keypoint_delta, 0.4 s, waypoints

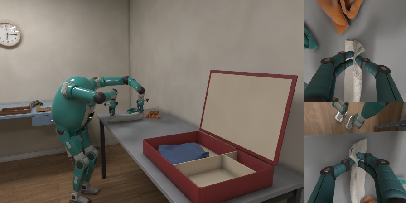R -380 515 2070, -14 95 29, -40 -32 86, 1, tips 0 -8 143, 12 9 145, -12 11 146. L -117 512 2194, -5 94 33, 41 32 -85, 2, tips 0 9 143, 12 -10 145, -12 -11 146. Base. Camera 608, 0 18 98, 100 0 0

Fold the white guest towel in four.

R516528466498499505501502497t500520489i500483492m500482491 L515528466500498505503500497t500481489i500517492m500518491 B500500500
